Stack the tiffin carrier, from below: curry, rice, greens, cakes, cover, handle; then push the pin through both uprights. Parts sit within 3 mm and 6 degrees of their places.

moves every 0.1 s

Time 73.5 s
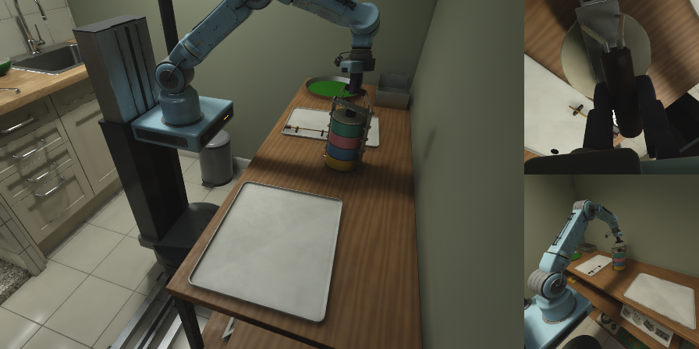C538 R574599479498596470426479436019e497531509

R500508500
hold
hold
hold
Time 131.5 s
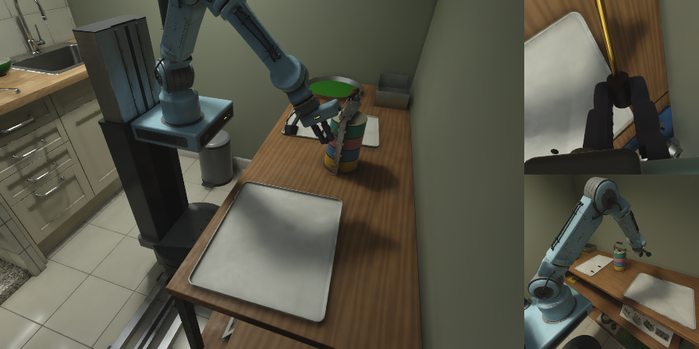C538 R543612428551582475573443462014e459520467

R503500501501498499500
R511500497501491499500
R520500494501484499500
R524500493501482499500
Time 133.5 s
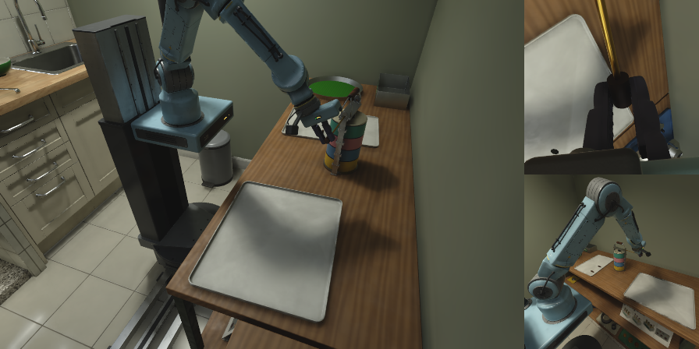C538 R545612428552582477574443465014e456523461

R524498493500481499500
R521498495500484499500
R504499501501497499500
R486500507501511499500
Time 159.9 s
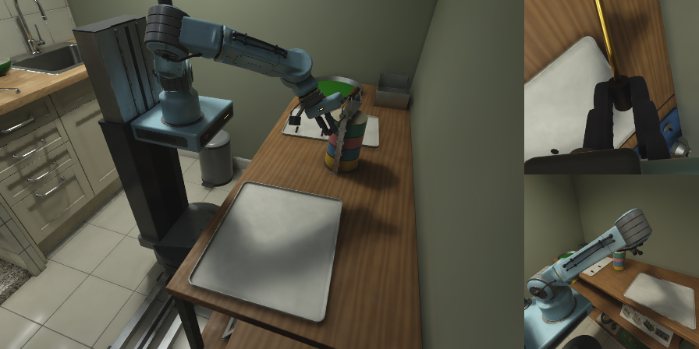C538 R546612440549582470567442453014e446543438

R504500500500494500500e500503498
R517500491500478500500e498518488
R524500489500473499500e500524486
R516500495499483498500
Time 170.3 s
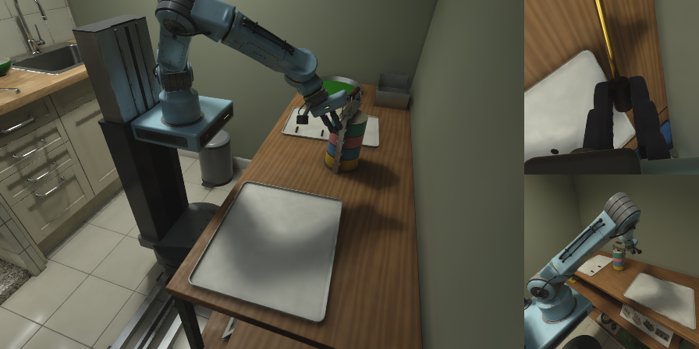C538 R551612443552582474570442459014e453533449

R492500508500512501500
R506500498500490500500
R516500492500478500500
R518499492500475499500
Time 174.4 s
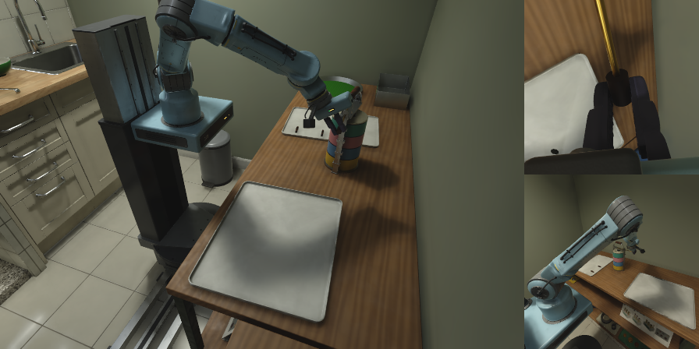C538 R553613441554582480576443468014e453535447

R483500514500525500500
R487500512500520500500
R501499503499499501500
R514499493500481501500
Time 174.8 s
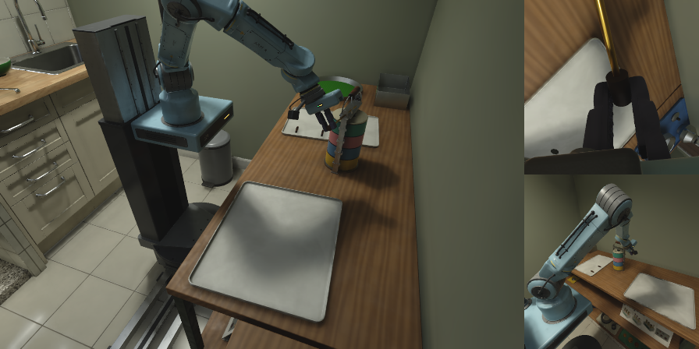C538 R549612444548582468567442453014e455528454

R520500491501475499500
R518499493500478498500
R506499500499493499500
R492499506500511500500e503486513
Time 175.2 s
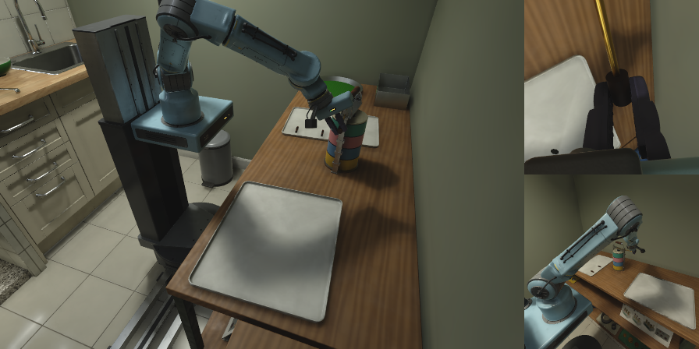C538 R554612441555582483577443472014e453535447

R485499511500522501500e506477524
R483500514500525500500e509477527
R490500510499516500500
R504499500499495500500
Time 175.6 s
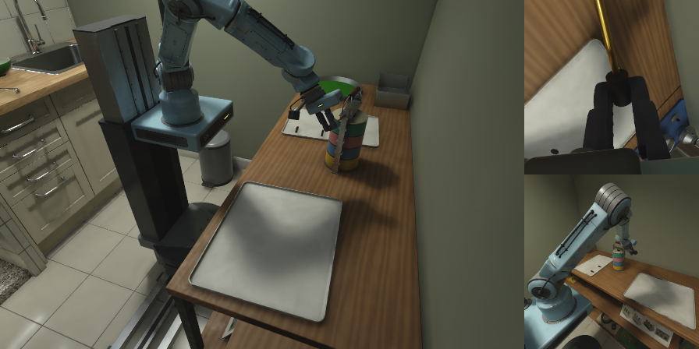C538 R548612445547581466565442451014e456527456

R515500492500479500500
R519500492501476500500
R516499495500480499500
R504499501500496499500
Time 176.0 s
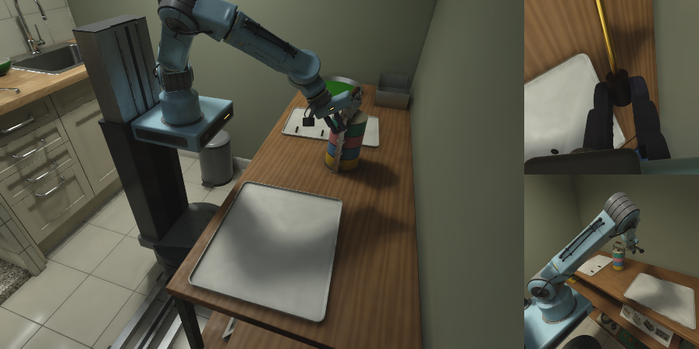C538 R555612441554582483578443473014e454535448

R491500507500513500500e504484517
R484499512499523500500e507476527
R483500514500526500500
R493500508500512500500
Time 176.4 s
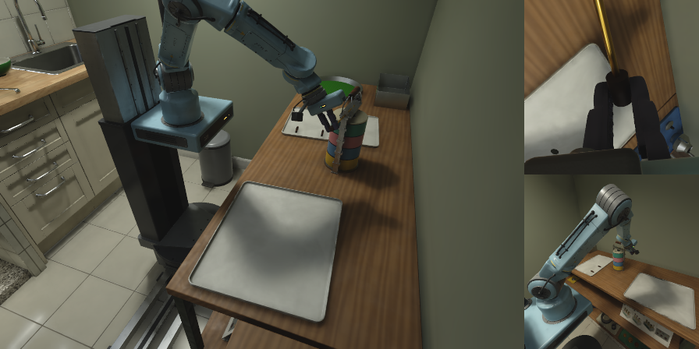C538 R549612445548582468566442452014e456527457

R507499498500490501500
R516500492500478500500
R518499493500476499500
R514499495499481499500
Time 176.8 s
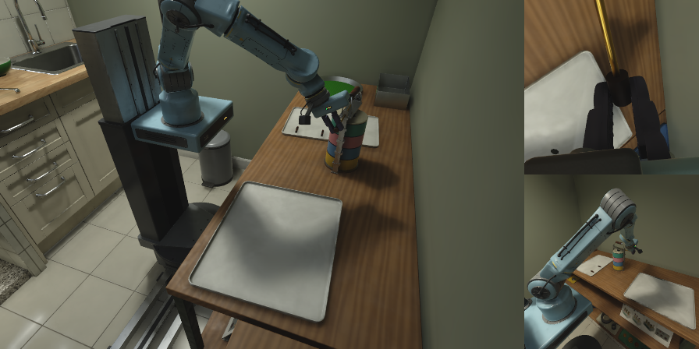C538 R554612442553582480576443468014e455532450

R502499501500498499500
R490500508500515500500
R484499512499523501500e509474530
R483500514500525500500e509478528
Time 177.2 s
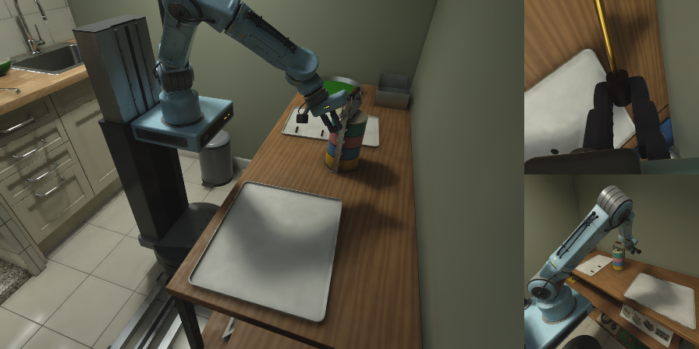C538 R551612444550582472571443458014e456527456

R494500507500511500500
R508499497500489500500e496509488
R517500491500477500500e491521473
R518500493500476499500e491526470
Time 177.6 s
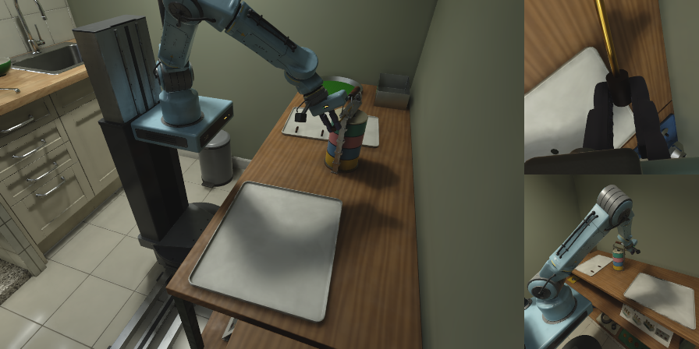C538 R552612443551582476573443463014e456529453

R513499497500484499500e494521478
R499499503500502500500e500499501
R488499509500518500500e505479521
R483499513499525500500e509474530
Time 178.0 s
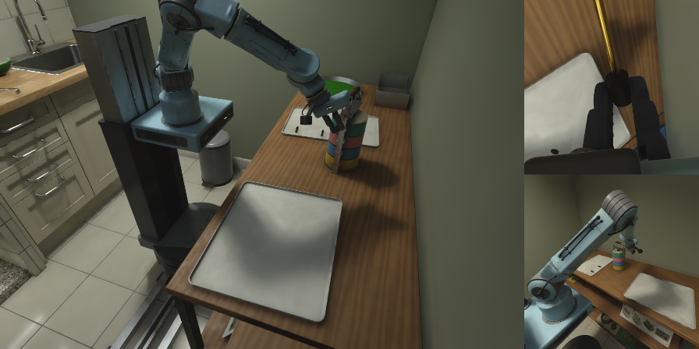C538 R552612444552582476573443463014e455530452

R486500512499522500500
R498500504500504500500
R512499495500484500500
R517500491500476500500
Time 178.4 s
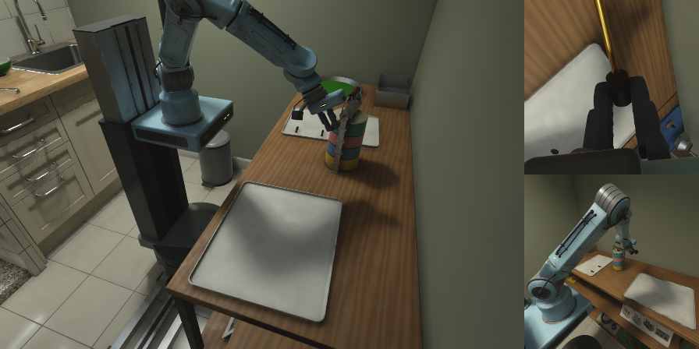C538 R550612445548582470568443455014e456528455

R518499493500476499500
R509499498500488499500
R495500504500508499500
R486499510499520500500e507477526
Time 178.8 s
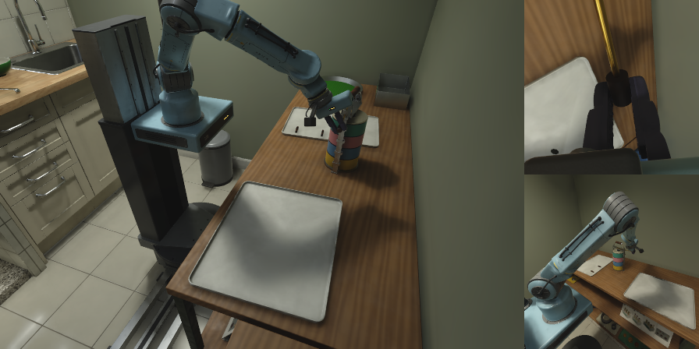C538 R554613443554582480576443468014e455531451

R484500513500525501500
R488500511500520500500
R501499502499499500500
R513499493500481500500
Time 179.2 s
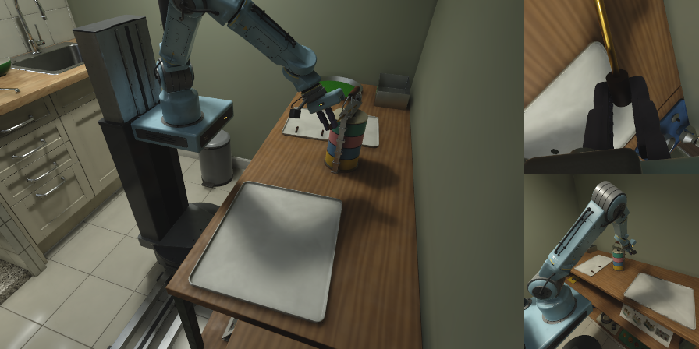C538 R550612446548582468567442453014e458525459

R518500491500475500500e491523471
R516499494500478499500e491529467
R506499499500494499500e496512486
R493500505500512499500e502489511
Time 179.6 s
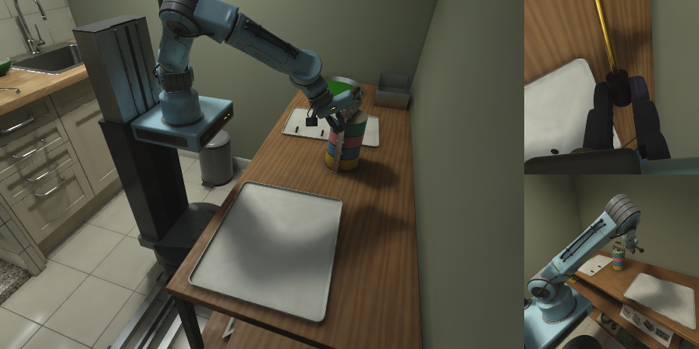C538 R555613443554582483577443472014e455534448

R485499510500523500500
R484499513500526500500
R491499509500515500500
R505499499500493500500
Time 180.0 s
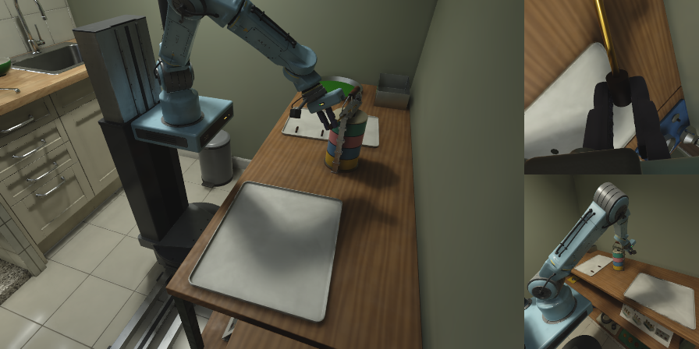C538 R550612447547582467565442450014e458526458

R514500491500478500500
R518499492500475499500
R514499495500481499500
R502500501500498499500
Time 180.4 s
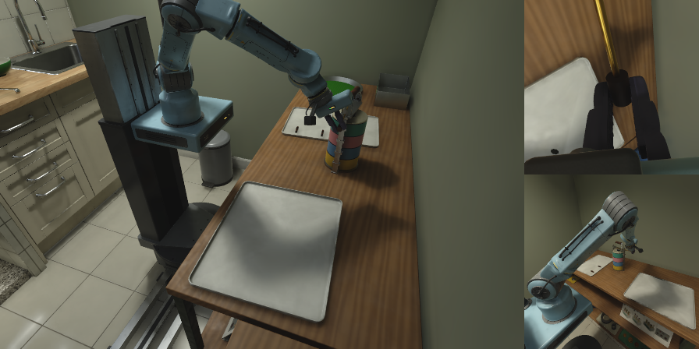C538 R555612443554582483578443473014e455534449

R490500507500516500500e505482520
R484499511499525501500e511473533
R485500512500525500500e512476533
R495499506500508500500e505491514
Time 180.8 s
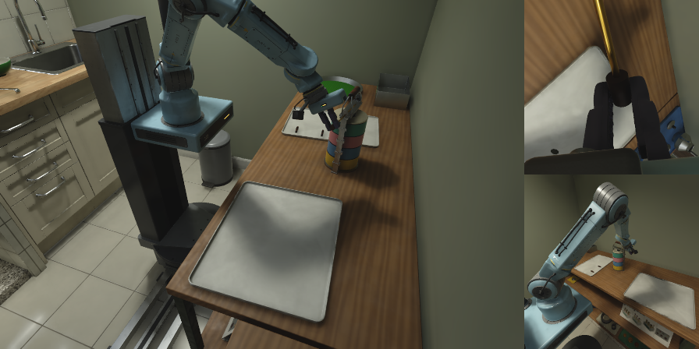C538 R550612447548582468565442451014e459525460

R508499496500487500500e496508489
R516500491500477500500e493518476
R517499493500476499500e493523472
R511499497499486499500e498512487
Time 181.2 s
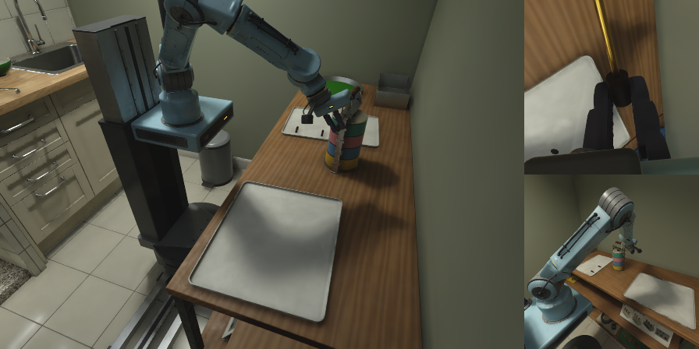C538 R555612444553582481577443470014e456531452

R498500503500505499500e507486518
R488500508500519500500
R484499512499525501500
R487499511499522501500
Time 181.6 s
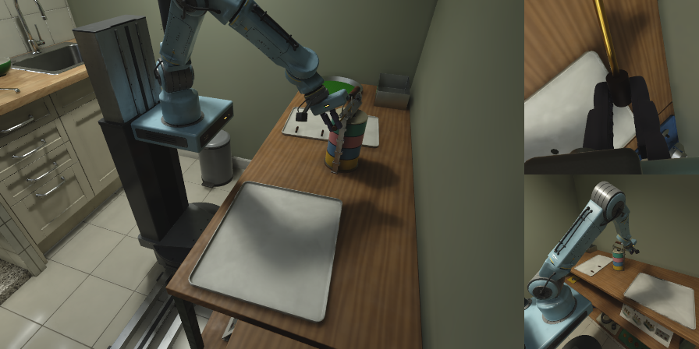C538 R551612446549582471569443455014e460523463

R499499503499502500500
R510500495500484500500
R509500494500486500500
hold
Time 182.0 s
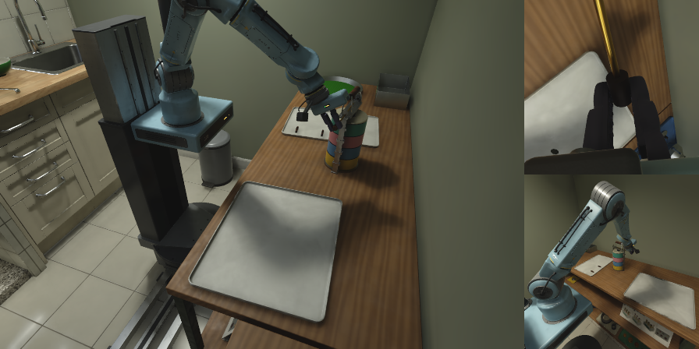C538 R553612446551582475572443461014e460524461

hold
hold
R507500499500490500500
R514500496500481499500e489526465
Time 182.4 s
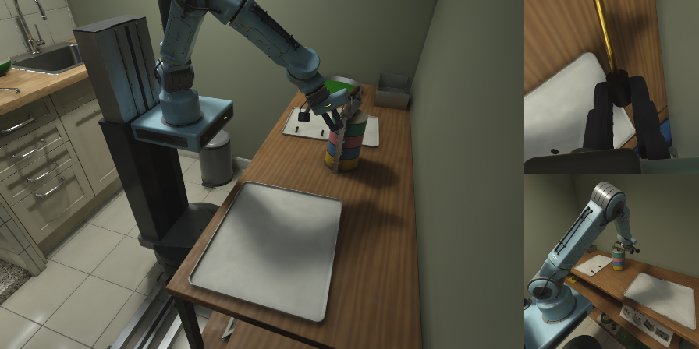C538 R554612445552582477575443466014e459526460

R508500498501490499500e492517477
R494499503500509500500e502491510
R486498507499521500500e508477529
R484500510500525500500e510478532
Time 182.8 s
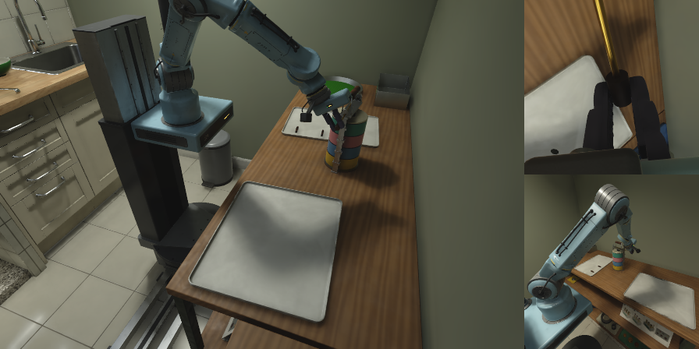C538 R553612446552582474572442462014e459526459

R488500509500520500500
R500499501500501500500
R511500493500482500500
R516500492501476500500
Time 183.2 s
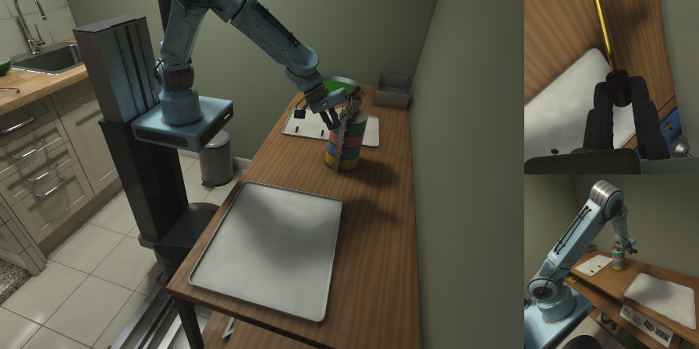C538 R553612447550582473571443459014e460524461

R514499494500479500500e490525467
R505499498499494499500e493513483
R493499504500511499500e501491510
R487499508500521500500e507480525
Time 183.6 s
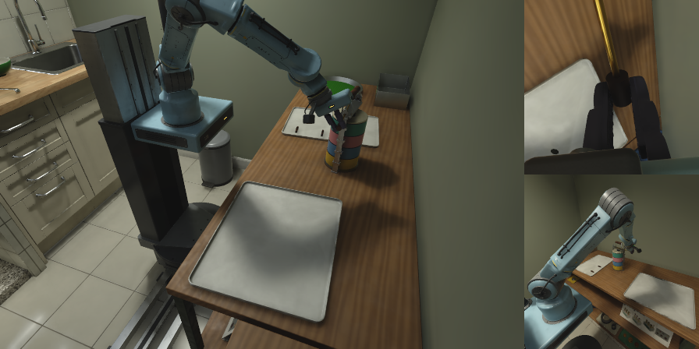C538 R554612446553582478575443466014e458529455

R485500511500525500500e510481527
R490500509500518500500e508488519
R502499500500497500500e500501499
R512499493500480500500e492513479
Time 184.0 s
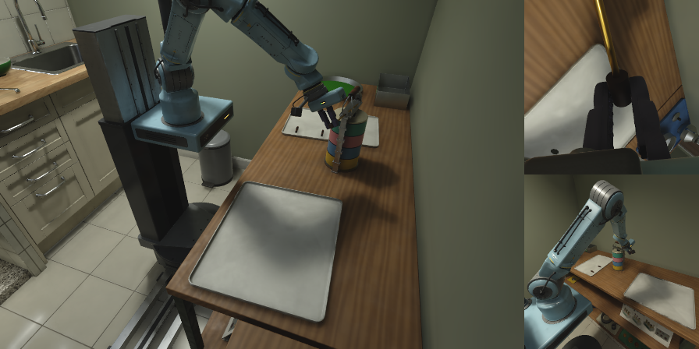C538 R551612448547582466565442450014e460524462

R516499492500475499500e488524467
R514499494500479499500e490525470
R503499500500497500500e498505495
R491500506500516500500e506484519
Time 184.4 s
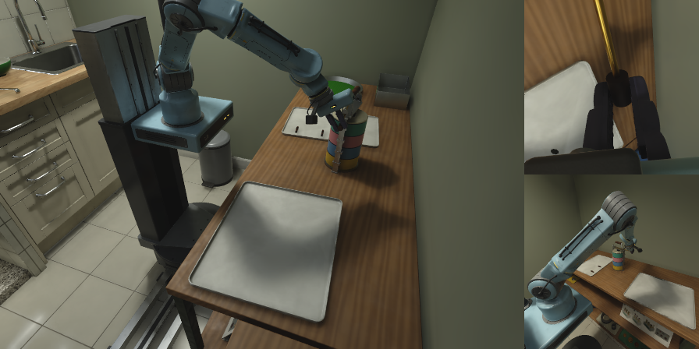C538 R556612445553582481577443470014e457531452

R485500510500525500500e510477529
R485500512500525500500e511481527
R495499505499509500500e504493510
R508499496500487500500
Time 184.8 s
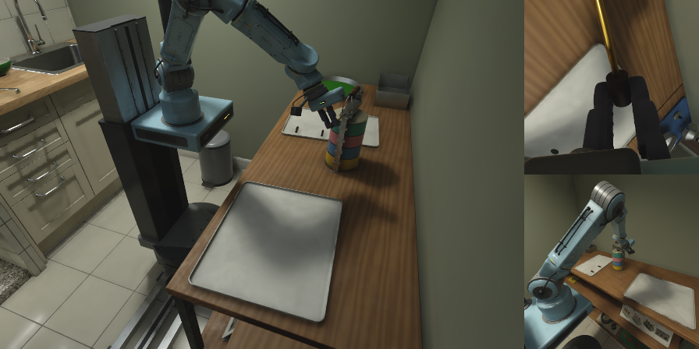C538 R551612449546582466565442450014e460525461

R515500492501476500500
R516499493500475499500e489525469
R509499497499487499500e492518478
R496500503500507499500e500496504
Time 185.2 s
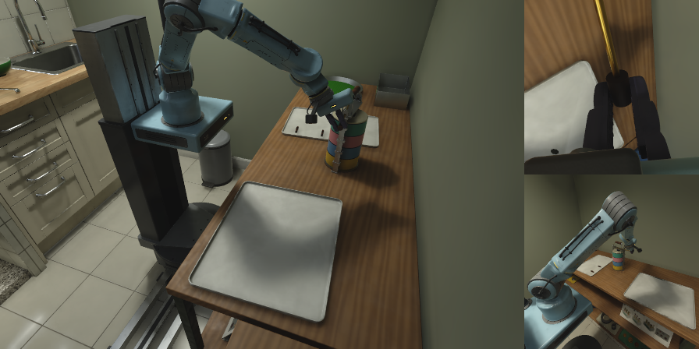C538 R556612446554582481577443472014e456533451

R487500509500521500500e507481523
R485500512500526500500e510480527
R490500509500519500500
R502499501500498500500
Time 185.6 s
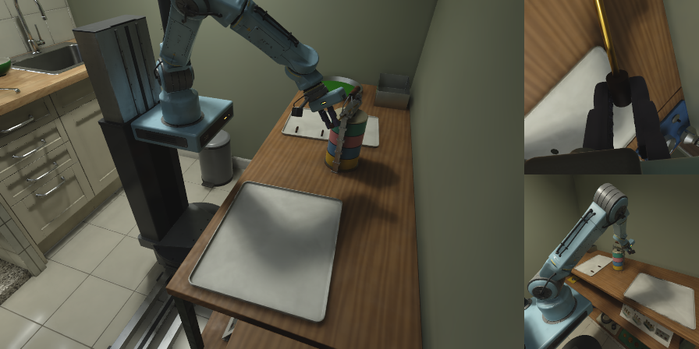C538 R551612449547582466564442449014e459526459

R512499494500480500500
R515500492500475500500
R513499495500479499500
R503500501500496499500
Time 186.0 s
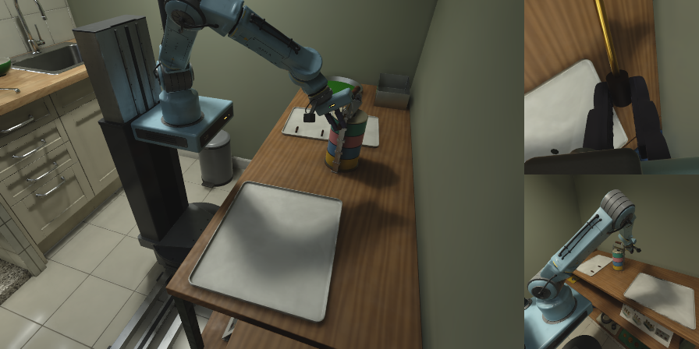C538 R556612446554582481577443471014e457532452

R491500506500515500500
R486499510500525501500
R487500511500525500500
R496500505499509500500
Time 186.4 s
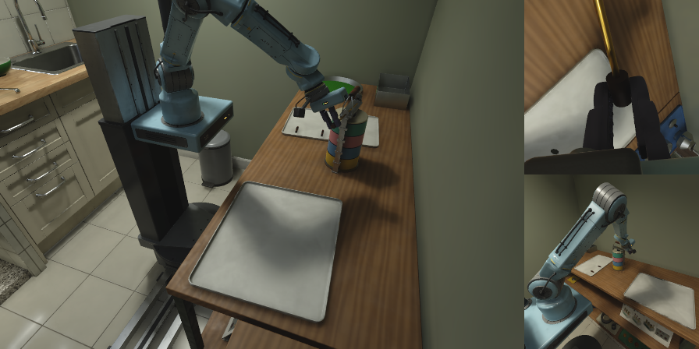C538 R551612449547582467565443450014e460525461

R507499497499487500500
R514500493500476500500
R515500494500475499500
R508500498500487499500
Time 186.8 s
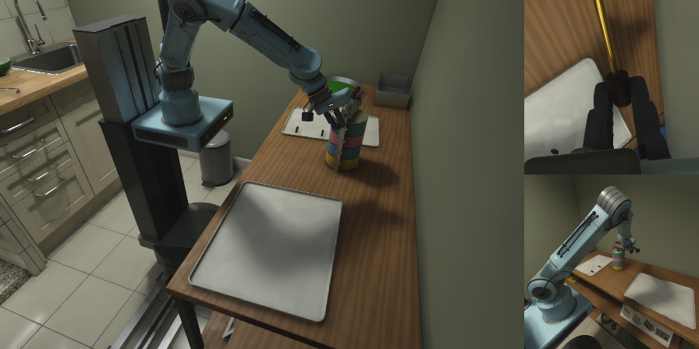C538 R556612447553582480576443469014e458530455

R497500503500506500500
R489499508500520501500
R486500511500525500500
R489500509500520500500
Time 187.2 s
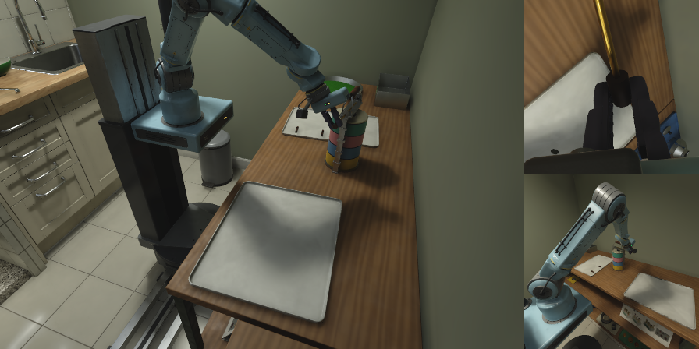C538 R552612449548582469567443453014e461524462

R500499502499500500500e500500500
R511499494500482500500
R514500492500475500500
R514500495500478499500
